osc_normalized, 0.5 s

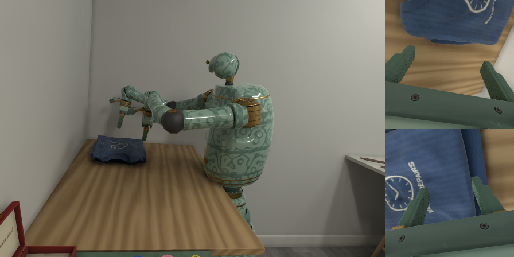R 581 -434 944, 20 15 -97, -5 -99 -16, 64. L 458 -137 989, 6 -52 -85, -5 -85 52, 100. Base. Camera 604 1364 1319, -25 -95 -19, -97 23 11

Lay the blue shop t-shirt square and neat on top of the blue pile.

[-0.045, -0.093, -0.081, 0.057, 0.021, -0.008, -0.17, 0.000, 0.000, 0.000, 0.000, 0.000, 0.000, -0.81, 0.000, 0.000, 0.000]
